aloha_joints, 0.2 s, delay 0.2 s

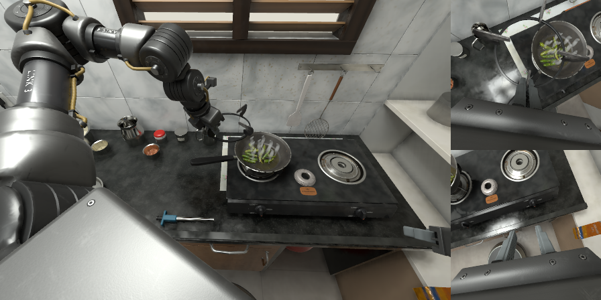R joints 101 56 -93 139 -73 -17 -33, 471 -265 275, 45 21 -87, 43 -90 0, 39. L joints 120 54 -109 134 -73 -7 -21, 487 313 312, 42 -7 -91, -16 -99 0, 3. Torso joints 818. Base. Head 32 46. Camera 120 43 694, 58 36 -73, 53 -85 0
[2.093, 0.943, -1.906, 2.330, -1.278, -0.129, -0.364, 0.03, 1.761, 0.975, -1.622, 2.432, -1.280, -0.297, -0.578, 0.36, 0.818, 0.000, 0.000, 0.000, 0.554, 0.812]

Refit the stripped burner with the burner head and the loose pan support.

[2.094, 0.942, -1.903, 2.328, -1.275, -0.124, -0.374, 0.00, 1.762, 0.980, -1.621, 2.437, -1.281, -0.298, -0.577, 0.36, 0.818, 0.005, 0.000, 0.008, 0.552, 0.812]
